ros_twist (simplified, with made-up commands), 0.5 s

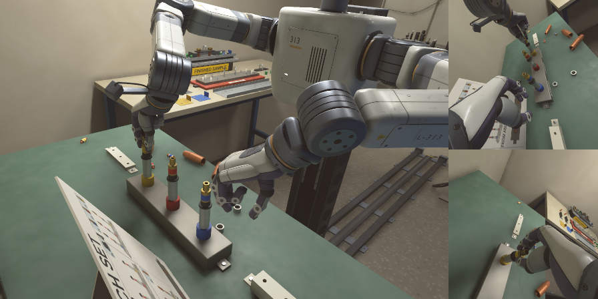R 579 -103 153, 0 0 -100, -11 -99 0, 11, tips 15 34 125, 24 60 126, 6 60 125, -11 43 56, -22 42 51. L 573 219 173, 0 0 -100, -35 94 0, 29, tips 15 -25 124, 24 -69 125, 6 -69 125, -10 -41 66, -21 -39 60. Base. Camera 879 488 502, -60 -64 -48, -75 66 7

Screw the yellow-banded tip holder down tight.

right_twist: {linear: {x: -0.001, y: -0.002, z: 0.001}, angular: {x: -0.01, y: -0.01, z: 1.49}}
right_gripper: {position: 0.021}
right_thumb: {thumb_x: -0.003, thumb_y: -0.020, thumb_z: 0.003}
right_index: {index_x: 0.002, index_y: 0.018, index_z: 0.003}
right_middle: {middle_x: 0.000, middle_y: 0.015, middle_z: 0.002}
right_ring: {ring_x: 0.000, ring_y: 0.000, ring_z: 0.000}
right_little: {little_x: 0.000, little_y: 0.000, little_z: 0.000}
left_twist: {linear: {x: 0.000, y: 0.000, z: 0.000}, angular: {x: 0.00, y: 0.00, z: 0.00}}
left_gripper: {position: 0.029}
left_thumb: {thumb_x: 0.000, thumb_y: 0.000, thumb_z: 0.000}
left_index: {index_x: 0.000, index_y: 0.000, index_z: 0.000}
left_middle: {middle_x: 0.000, middle_y: 0.000, middle_z: 0.000}
left_ring: {ring_x: 0.000, ring_y: 0.000, ring_z: 0.000}
left_little: {little_x: 0.000, little_y: 0.000, little_z: 0.000}
cmd_vel: {linear: {x: 0.000, y: 0.000}, angular: {z: 0.000}}
